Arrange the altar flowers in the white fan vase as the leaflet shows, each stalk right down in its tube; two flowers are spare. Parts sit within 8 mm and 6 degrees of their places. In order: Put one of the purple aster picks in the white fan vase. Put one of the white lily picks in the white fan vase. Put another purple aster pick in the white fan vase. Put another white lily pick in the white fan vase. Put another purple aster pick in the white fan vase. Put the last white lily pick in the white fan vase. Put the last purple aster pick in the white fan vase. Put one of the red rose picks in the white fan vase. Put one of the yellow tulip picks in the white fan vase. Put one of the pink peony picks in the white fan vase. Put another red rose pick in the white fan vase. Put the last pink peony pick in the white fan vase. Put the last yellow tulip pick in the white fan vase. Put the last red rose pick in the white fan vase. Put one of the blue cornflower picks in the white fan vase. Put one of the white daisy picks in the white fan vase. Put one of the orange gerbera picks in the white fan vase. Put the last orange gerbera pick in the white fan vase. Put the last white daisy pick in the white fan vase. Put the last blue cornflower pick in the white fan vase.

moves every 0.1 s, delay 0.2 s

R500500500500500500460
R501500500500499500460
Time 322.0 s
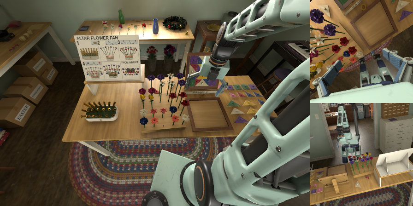C555 R561612349500600501595500469138e545499274

R502500500500498500460
R507500501501496501460
R513500502502492501460
R519499502502488501467
R522499502503485502500
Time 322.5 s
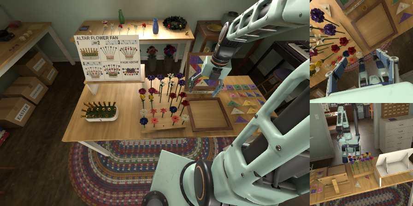C555 R564612349499600502597501476091e546499274

R524500502503484502500
R525500502503483502500
R525499502503483501500
R525499502503483501500
R525499503503483502500
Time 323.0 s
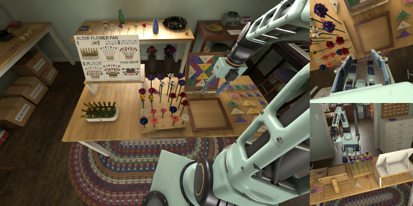C555 R577612350495600506600505507072e551500275

R525500503503483502500
R525500503503484501500
R525499502503484501500
R525500502503483502500
R525500503503483502500
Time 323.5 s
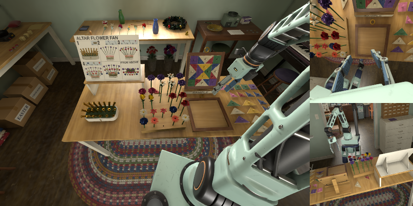C555 R591612352489599509592507539072e558502279

R525500503503483502500
R524499502504483502500
R525499502504484501500
R525499502503484501500
R524500502503483502500
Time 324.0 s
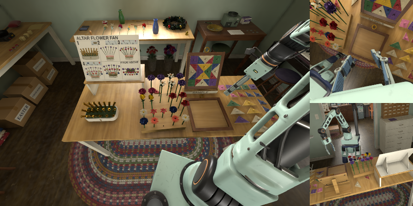C555 R605611353482598510574507566072e568507284

R524501502503484502500
R522502502503486501500
R517505502502488501500
R511507501502492501500
R506507500501496500500
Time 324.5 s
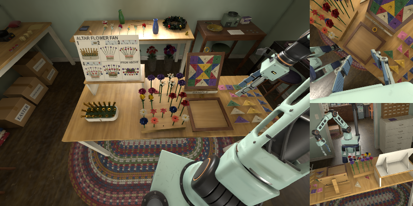C555 R617612354476597508552505585072e579513288

R503505499
R500503500
R500502500
hold
hold
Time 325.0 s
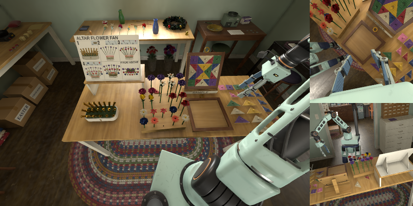C555 R619615354476597508549505587072e581515289

hold
B500501501
B501504502
B501508504
R499500501 B502511507
B502515509
B502519511
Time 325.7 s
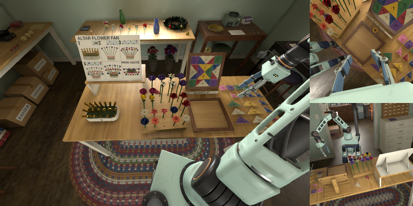C555 R619615354476597508549505587072e580515289

B503522513
B504525515
B504527517
B504530518
B504532519
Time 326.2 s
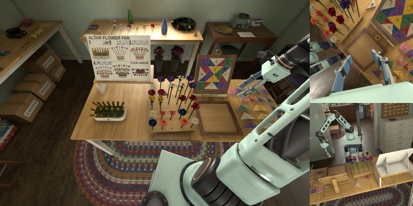C555 R619615354476597508549505587072e578515290

B504535521
B504536522
B505536522
B505537522
B505538523
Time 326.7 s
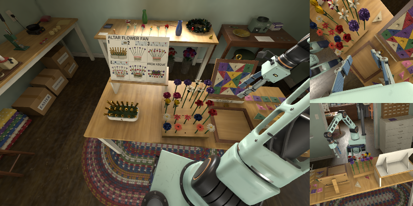C555 R619615354476597508549505587072e580515289

B505538523
B505537522
B505537522
B504535521
B504534520
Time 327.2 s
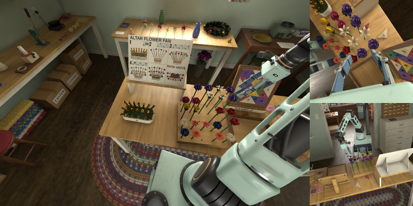C555 R619615354476597508549505587072e578515290

B504533520
B504530519
B504527517
B504525515
B503522513
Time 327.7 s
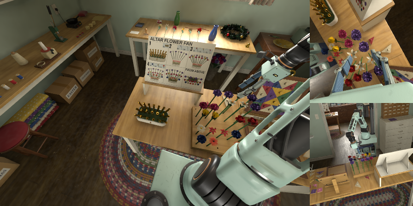C555 R619615354476597508549505587072e579515289

B502519511
B502515509
B502511507
B501508505
hold
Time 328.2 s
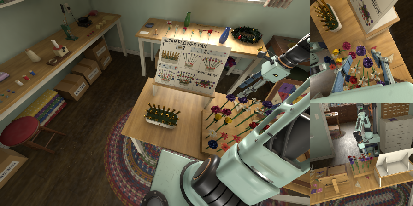C555 R619615354476597508549505587072e580515289

hold
hold
hold
hold
R500503499
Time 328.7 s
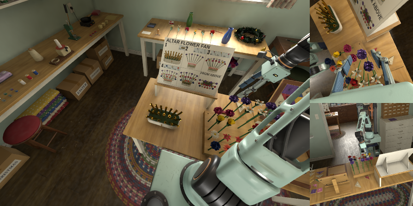C555 R619615354476597508549505587072e580515289

R500507498
R499515498
R499521498
R499524497
R499524498
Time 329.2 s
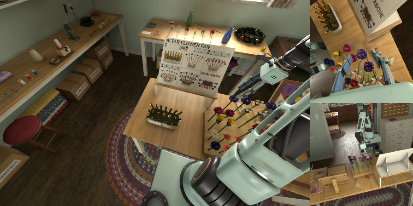C555 R619619354476597508549505587072e582516289

R499520499
R499516500
R499510500
R500505500
R500501500
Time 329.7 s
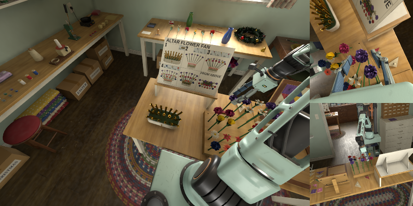C555 R618631353476597508549505587072e584519291

hold
R500500500500500500472
hold
hold
hold
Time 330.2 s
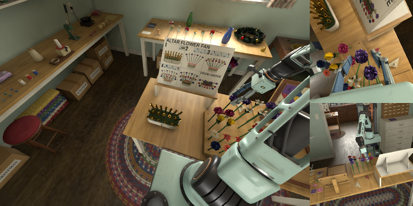C555 R618631353476597508549505587066e584519292

hold
hold
R500500500500500500493
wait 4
R500498500
R500495500
R500487500
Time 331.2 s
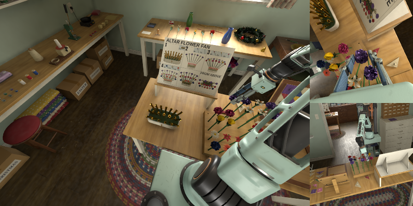C555 R618631353476597508549505587050e584519291

R501479500
R502468501500501500500
R501459501
R496456502499501499500
R489459503499502499500
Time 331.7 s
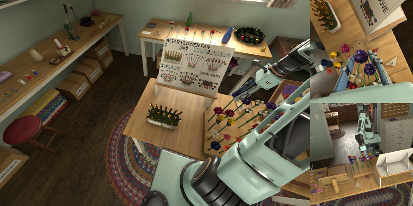C555 R619619353476597509550505587050e581514288

R476471504499502498500
R463483506499502497500
R453491507499503496500
R449494508499503496500
R448496508499503496500
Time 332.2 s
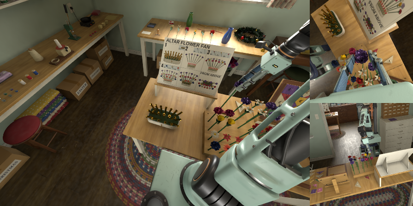C555 R606603355481598508553503584050e567506282

R448497508498503495500
R447497508498502495500
R447497508499502496500
R448497509499503496500
R447497509499503496500
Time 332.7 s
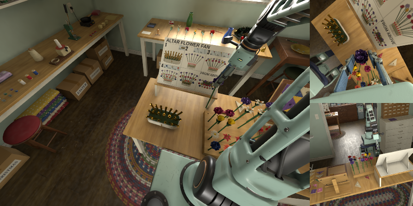C555 R577601360491599507558500581050e554501277

R447498509499502495500
R448498508499502496500
R448498509499503496500
R448499509499503496500
R447499510499503495500
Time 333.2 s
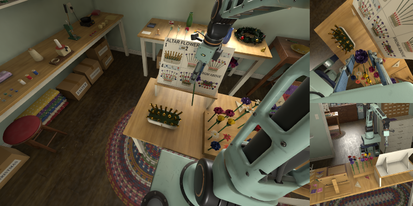C555 R547599364500600505562496578050e545501278

R448499509499503495500
R448499509499503496500
R447499510499503496500
R447500510499503495500
R448501510499502495500
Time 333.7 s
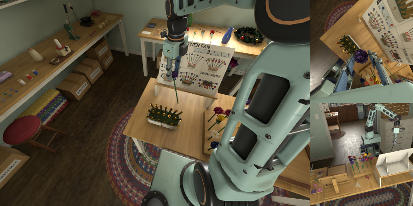C555 R518599369509600503566492575050e536505289

R447500510499502496500
R447500510499503496500
R448501510499503495500
R448502510500502495500
R451503510500502496500
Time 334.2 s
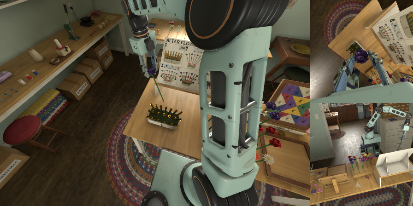C555 R489599375519598499569487571050e520517304

R457505509499502496500
R470510506499502497500
R484514502
R496512500
R502509499501500500500
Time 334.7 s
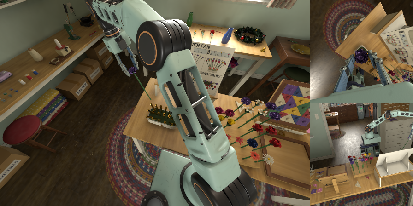C555 R467602378527596496571483568050e503535313

R502506499
R501503499
R501501500499500500500
hold
hold
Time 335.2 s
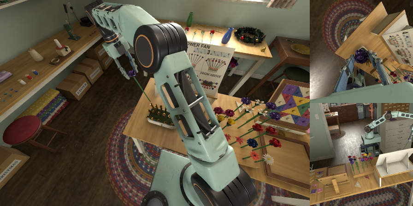C555 R466606378527596497571482568050e503534313

hold
R499501499
R499502499
R500505498
R501508497500501500500
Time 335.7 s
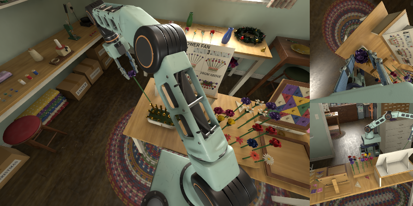C555 R466606378527596496571483568050e503534313

R502510497
R504511498
R506513498
R508515497
R508517496
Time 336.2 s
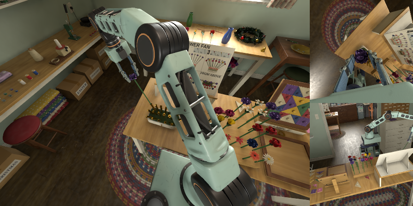C555 R468612377527596496571482568050e504533312

R508516496
R506514497
R505511498
R503507498
R502504498
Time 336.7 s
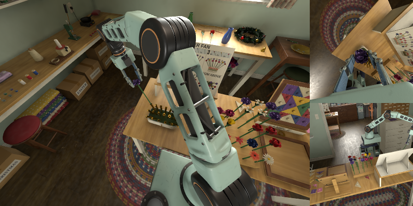C555 R472620375527596497571482568050e507531312

R502505499
hold
hold
R503505499499500500500
R503505499499500500518
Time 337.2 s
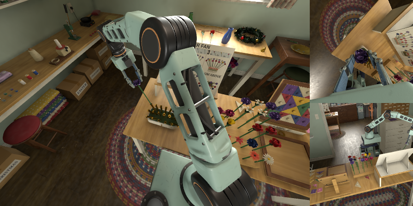C555 R472620375527596497571482568050e507530312

hold
R501503500
hold
hold
hold
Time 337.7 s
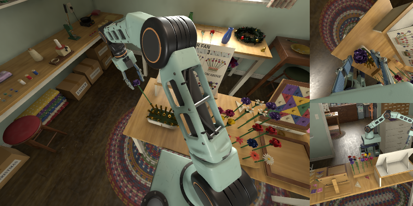C555 R472621375527596496571483568069e507531312

R499497501
R497493502
R492483503
R488473505
R490468505
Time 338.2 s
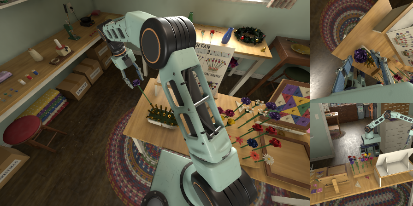C555 R471618375527596496571483568069e506531312

R498470503500500500504
R515479498501501502500
R532489493501502503500
R543496488501502503500
R548500487501502503500
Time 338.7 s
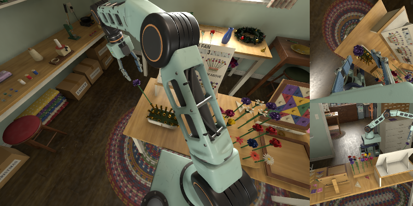C555 R475605375524597497573484567073e511525309

R550501486500502503500
R551501486500502503500
R551502486501502503500
R550502486501502503500
R550501486501502503500
